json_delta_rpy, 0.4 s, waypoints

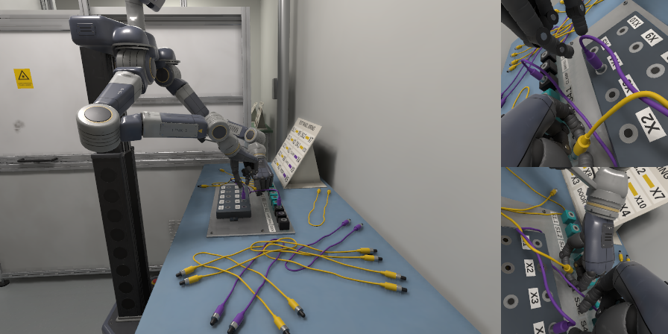R 416 -256 104, 6 -1 -100, 67 74 3, 10, tips 15 30 125, 15 65 125, 6 43 74, -10 40 66, -21 39 59. L 473 -163 20, 0 0 -100, -15 99 0, 0, tips 18 -35 106, 20 -56 108, 7 -43 65, -10 -40 58, -21 -40 53. Base. Camera 395 -1159 405, 5 96 -26, 100 -5 -1

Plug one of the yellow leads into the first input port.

{"right": {"thumb": {"thumb_x": 0.1, "thumb_y": 0.0, "thumb_z": 0.0}, "index": {"index_x": -0.5, "index_y": 0.3, "index_z": -0.2}, "middle": {"middle_x": -0.2, "middle_y": -0.4, "middle_z": -0.3}, "ring": {"ring_x": -0.1, "ring_y": 0.1, "ring_z": -0.5}, "little": {"little_x": 0.7, "little_y": 0.2, "little_z": -0.5}}, "left": {"position": {"x": -0.2, "y": 0.2, "z": 26.2}, "thumb": {"thumb_x": 0.9, "thumb_y": -6.4, "thumb_z": -2.4}, "index": {"index_x": 0.7, "index_y": 7.6, "index_z": -4.1}, "middle": {"middle_x": 0.0, "middle_y": -1.0, "middle_z": -2.0}, "ring": {"ring_x": -1.0, "ring_y": -1.5, "ring_z": -1.6}, "little": {"little_x": 0.1, "little_y": -0.7, "little_z": -1.0}}, "base": {"forward": -0.2, "left": -0.1, "turn_left": 0.0}}
